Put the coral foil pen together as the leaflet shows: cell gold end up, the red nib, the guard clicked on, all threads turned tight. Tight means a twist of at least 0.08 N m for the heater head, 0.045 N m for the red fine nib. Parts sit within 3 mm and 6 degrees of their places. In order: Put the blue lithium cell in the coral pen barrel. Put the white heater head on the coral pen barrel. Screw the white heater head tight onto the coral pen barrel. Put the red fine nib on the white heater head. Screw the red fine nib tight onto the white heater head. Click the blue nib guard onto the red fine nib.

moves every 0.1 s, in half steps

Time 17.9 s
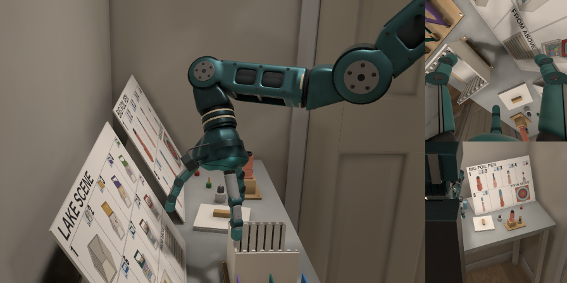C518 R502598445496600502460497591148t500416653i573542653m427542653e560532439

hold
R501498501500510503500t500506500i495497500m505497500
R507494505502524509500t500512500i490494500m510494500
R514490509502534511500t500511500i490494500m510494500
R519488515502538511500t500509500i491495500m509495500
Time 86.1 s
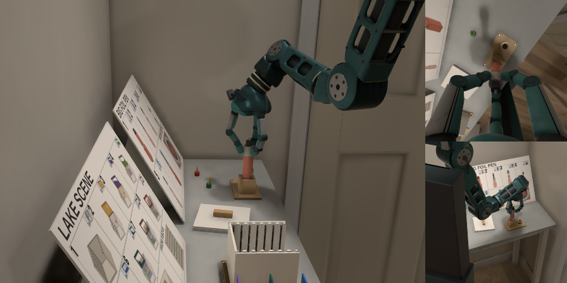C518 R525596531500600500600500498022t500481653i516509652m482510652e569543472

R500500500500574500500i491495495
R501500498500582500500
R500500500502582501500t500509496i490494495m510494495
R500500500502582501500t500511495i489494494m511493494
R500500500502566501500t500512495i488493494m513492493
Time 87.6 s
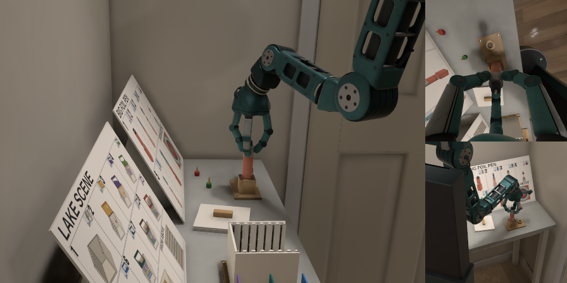C518 R525596531500600500576500435025t500480653i517510652m481511653e571546462

R500500500498412499500t500497500i502501500m498501500
R500500500499392502500m498501499
R501500503499388502500t500498500m499500499
R501500503499388502500i501501500
R499498502500386500500
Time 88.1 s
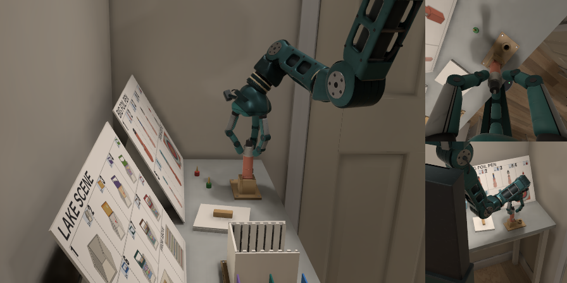C518 R525596532500600500599500515029t500477653i519511652m480512652e568542473

R500498500500388500500i501501500
R498498499500396500500
R498500499497432501500
hold
hold
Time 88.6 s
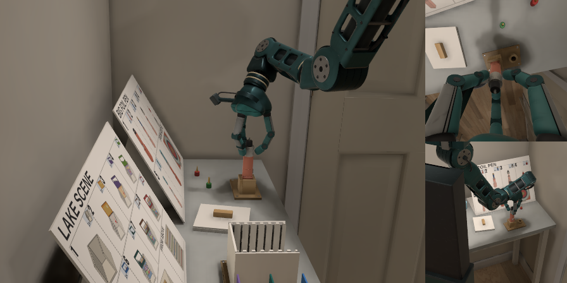C518 R525596531499600500565501576030t500477653i520512652m480512652e563537484

hold
hold
R500500500501502498500t500503500i498499500m502499500
R500500500501504498500t500505500i496498500m504498500
R500500500500508500500t500505500
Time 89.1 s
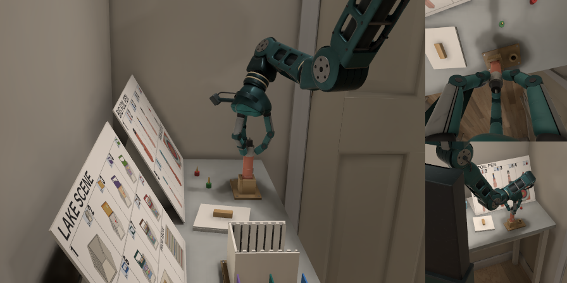C518 R525596531500600500566500575026t500479653i519511652m481511652e563537484

R500500500500520500500t500506500i496498500m504498500
R502502501500554500500t500502499i499499499m501499499
R502502501500588500500t500505497i494496497m506496497
R503500499500608500500t500509495i488493494m511494494
R501500498502612501500t500511495i486492493m513493494
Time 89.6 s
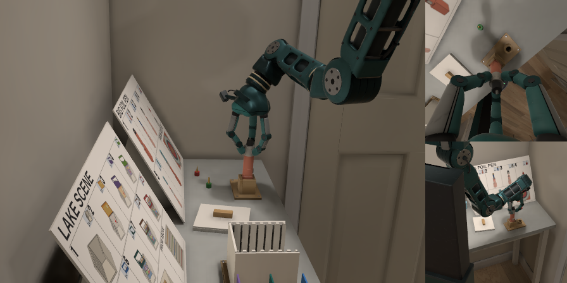C518 R525596532501600499598500518021t500482652i516509652m484509652e567541476

R501500498502612501500m513493493
R500500500502612501500m512493494
R500500500501614498500
R500500500501606498500
R499498502502568501500
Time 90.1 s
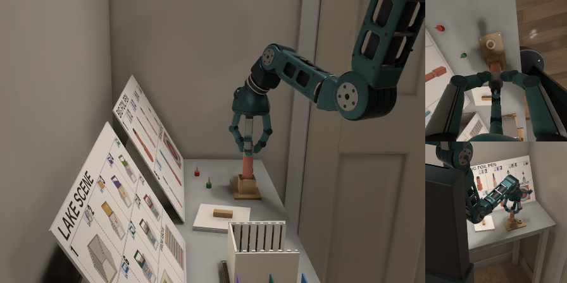C518 R525596531500600499572499431020t500481653i515509652m483510652e570546463

R499498502502528501500
Ri489494494
hold
Rt500509496i492495496m510494495
Rt500503499i497498499m503498499
R500498500t500499500i501500500m499500500
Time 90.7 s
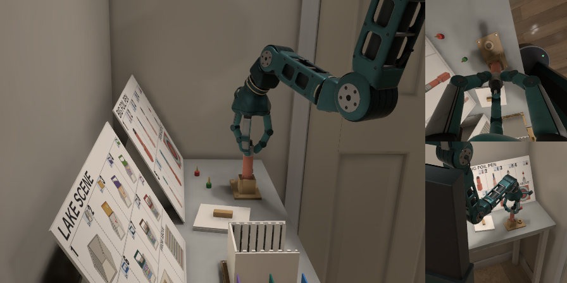C518 R525596532500600500568500427022t500481653i516509652m482510652e570546462

R500496500t500498500
R500490500t500498500i501501500m499501500
R500470500t500498500i502501500
R496450502t500495500i505503500m495503500
R481438517t500495500i505503500
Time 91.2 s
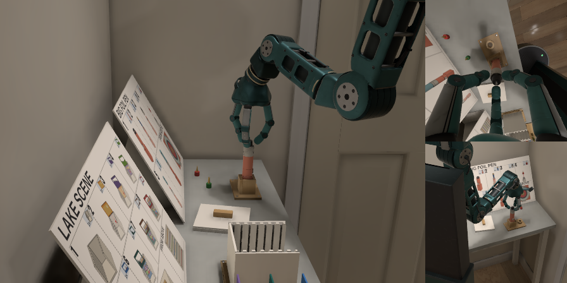C518 R524589532500600500568500426031t500476653i519511652m479512653e570546463

R462440533502498501500m497502500
R446458545512492507500i503502500
R441480549524486514500
R445492547529482517500
R450496543531480518500
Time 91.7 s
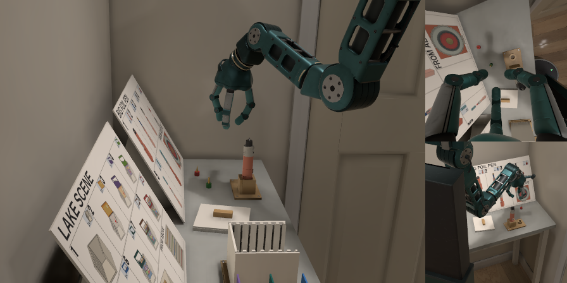C518 R510581544490598516574518435037t500474653i523513652m477513653e565543470

R451498541534480517500
R451502541533482519500
R449504544529484517500
R449504547526484515500
R466502531517490510500
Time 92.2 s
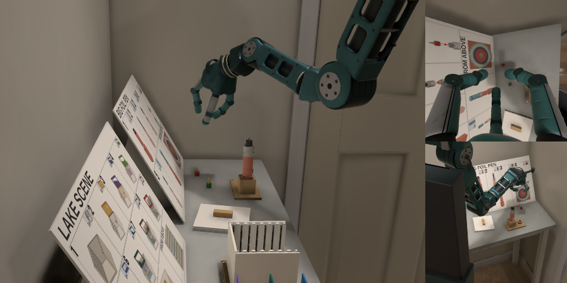C518 R498581555474590535578541454037t500474653i523513652m477513653e563542471

hold
hold
hold
hold
hold
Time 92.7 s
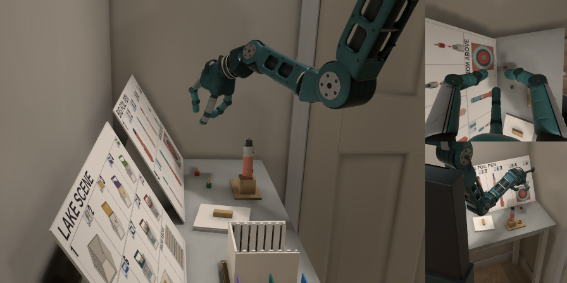C518 R496581556471588538578545456037t500474653i523513652m477513653e563542471

R500504500
R500514500e500514500
R500530500e499530502
R500544500e499542502
R500552500e500544500
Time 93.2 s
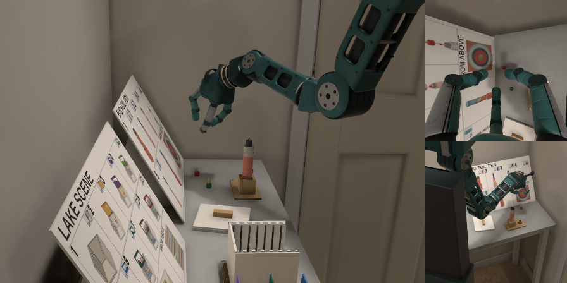C518 R496588556471588538578545456037t500474653i523513652m477513653e563547471

R500552500e500544500
R500546500e500542500
R500540500e500542500
R500540500e500542500
R500542500e500542500
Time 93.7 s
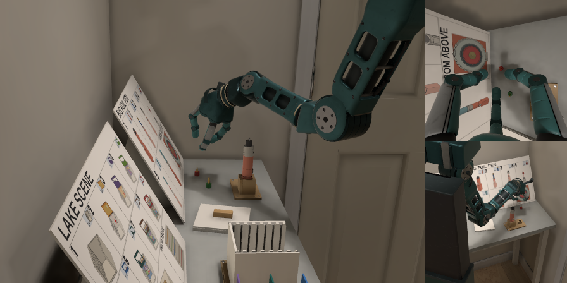C518 R496600556471588538578545456037t500474653i523513652m477513653e563559471

R500540500e500542500
R500540500e500542500
R500536500e500542500
R500524500e499536502
hold
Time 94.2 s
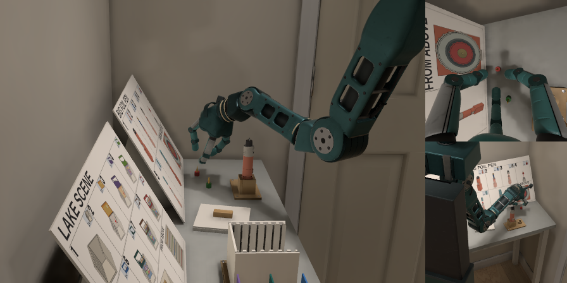C518 R496609556471588538578545456037t500474653i523513652m477513653e563569471

hold
hold
hold
hold
R496512507488502493500t500503500i497498500m503498500
R489524515479504485500t500504499i497498499m504498499
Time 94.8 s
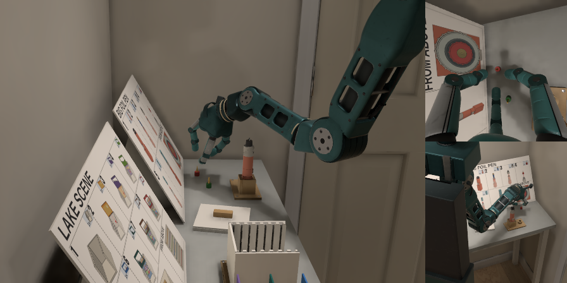C518 R496609556472588537578544456037t500474653i523513652m477513653e562569473

R486526520473504482500t500503500i499499500m502499500
R487526518472504481500t500502499i498499499m502499499
R487524518470506480500t500506498i493496498m507496497
R489526515470506480500t500499500i499500501m500500501
R491530511475504483500t500498501m498501501
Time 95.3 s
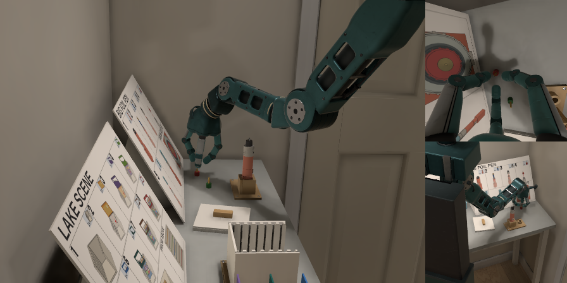C518 R493616560489598514581518444024t500480651i518510651m483510651e550557489

R493536508482502487500
R496534502490502494500
R500526500
R501516498
hold
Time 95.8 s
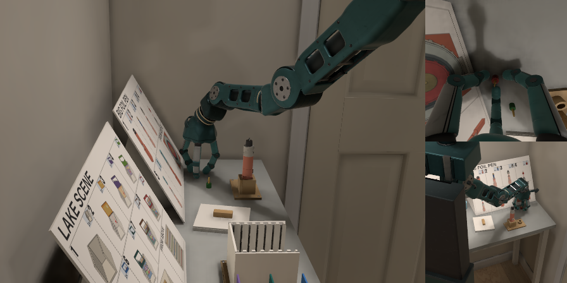C518 R493624561496600503581505441030t500477652i520512653m480512652e545549497

R500500500
hold
Rt500503500i497498500m502499500
Rt500505500i495497500m504498500
Rt500505500
Rt500505500i495497500m504498500
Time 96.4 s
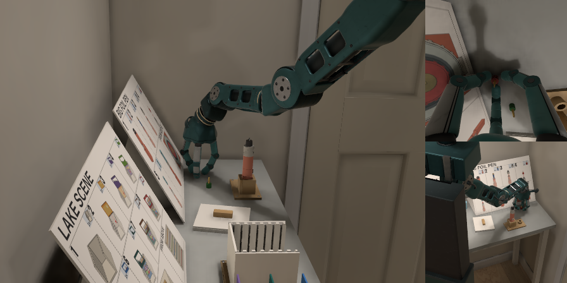C518 R493624561496600503581505441022t500481652i516509653m482510652e545549496

Rt500505500i495497500m504498500
Rt500505500i495497500m504498500
Rt500505500i495497500m504497500
Rt500505500i495497500m504497500
Rt500502499i496498498m503498498
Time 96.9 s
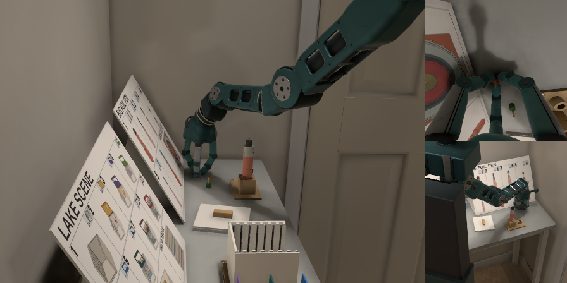C518 R493624561496600503581505441011t500487653i511506654m486508653e545549496

Rt500506496i491495494m509495495
Rt500510494i486492491m513492492
Rt500511494i486492491m514492492
R500498500500498500500t500510495i487493492
R501486498500492500500
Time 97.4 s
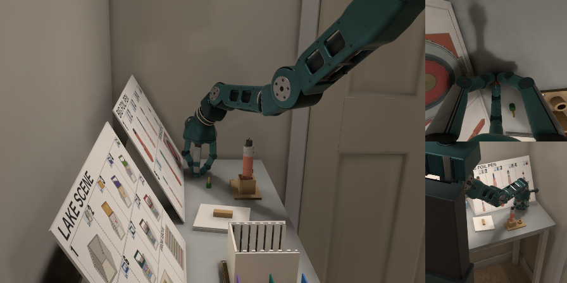C518 R493624561496600503581505442008t500488652i509505652m487508652e545549496

R504472498500484500500
R507470492501474498500
R511474490501466498500
R512480488500462500500
R513484486498462499500
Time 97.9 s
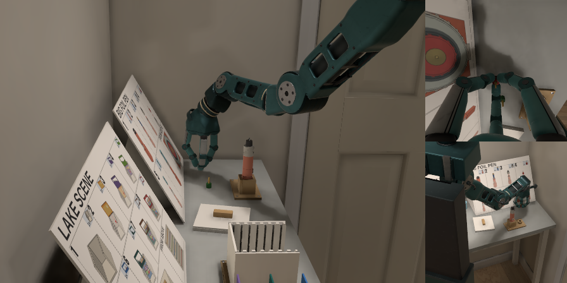C518 R495618559496600503593505463008t500488652i509505652m487508652e548552496

R514486485499460497500
R514486487499460497500
R513490486498462499500
R512488488498462499500
R513490486498462499500
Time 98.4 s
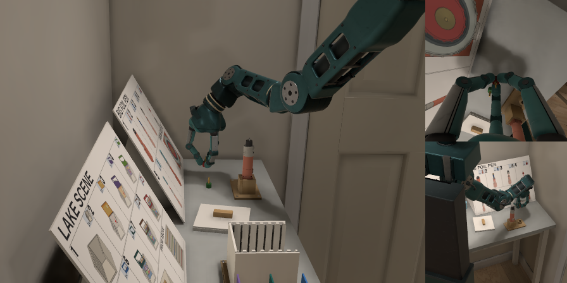C518 R498614555497600502600503498008t500488652i509505652m487508652e550552497

R513490486500462500500
R513492486501462498500
R513492486499460497500
R513492486499460497500
R513490486498462499500
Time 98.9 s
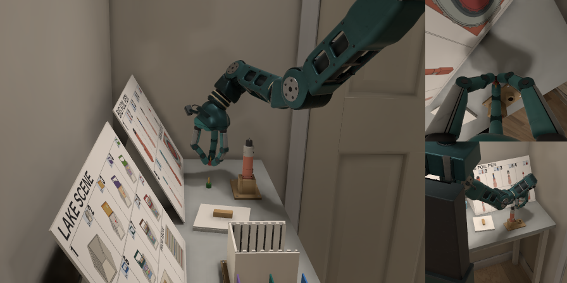C518 R501612552498600501594502533008t500488652i509505652m487508652e551550499

R513492486498462499500
R514492485499462497500
R514492485499462497500i488494493m514491491
R514490485499462497500
R516490484499462497500
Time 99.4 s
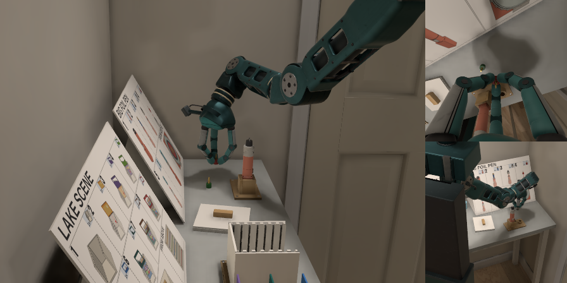C518 R504610548499600500580501560008t500488652i509505652m487507652e550548501

R517492482501462498500i488494493m513491492
R519492479498460499500
R518490478498464499500
R512492488499478497500
R506498494499492497500
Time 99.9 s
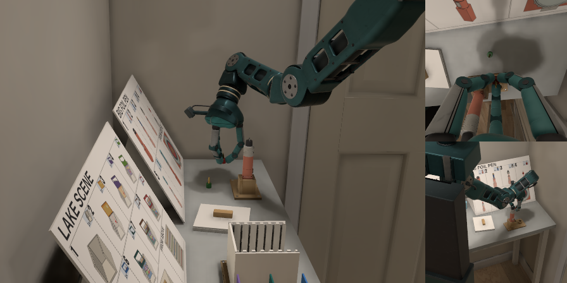C518 R509608544500600500555500584008t500488652i510506652m487507652e551549500

R500500500500498500500
hold
hold
R500498500
R500490500e500492500
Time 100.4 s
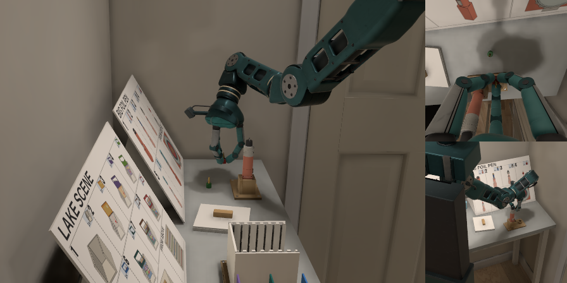C518 R509607544500600500554500584008t500488652i510506652m487507652e550549500

R500478500e500478500
R500464500e500464500
R501452498i488494493m513491492e500458500
R501444498i488494493m513491492e500456500
R500450500i488494493m513491492e500454500
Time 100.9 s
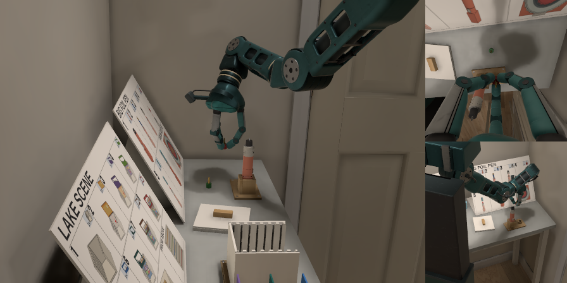C518 R509596543500600500554500584008t500488652i510506652m487507652e551540500

R500454500i488494493m513491492e499454502
R500456500i488494493m513491492e499454502
R500454500i488494493m513491492e500456500
R500456500i488494493m513491492e500456500
R500458500i488494493m513491492e500456500
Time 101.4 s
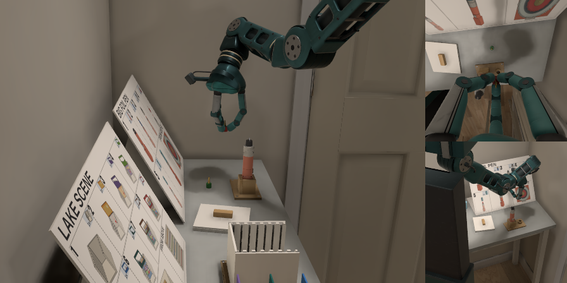C518 R509584544500600500554500584008t500488652i510506652m487507652e551529500

R500464500i488494493m513491492e500456500
R500474500i488494493m513491492e500462500
Ri488494493m513491492
Ri488494493m513491492
Ri488494493m513491492
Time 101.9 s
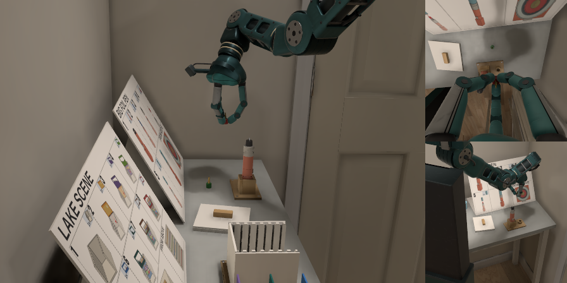C518 R509580544500600500554500584008t500488652i510506652m487507652e551521500

Ri488494493m513491492
Ri488494493m513491492
Ri488494493m513491492 B498500500
Ri488494493m513491492 B488500500
Ri488494493m513491492 B472500498
Ri488494493m513491492 B459501491
